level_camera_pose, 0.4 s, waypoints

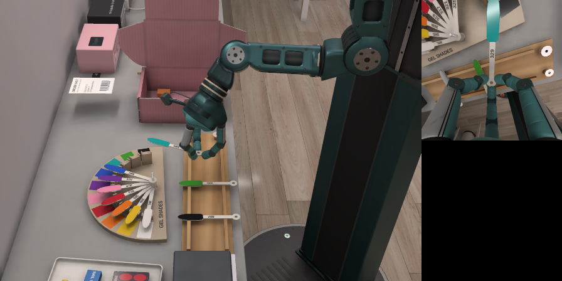R -6 808 937, -10 99 0, 72 8 69, 14, tips 0 -16 152, 13 7 152, -13 7 152. Base. Camera 897, 2 64 77, 100 -3 0
R499702484490599500572508569014t500500500i500500500m500500500 B500500500

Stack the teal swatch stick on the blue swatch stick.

R474702473497600500592503538000t500503499i496497498m504498498
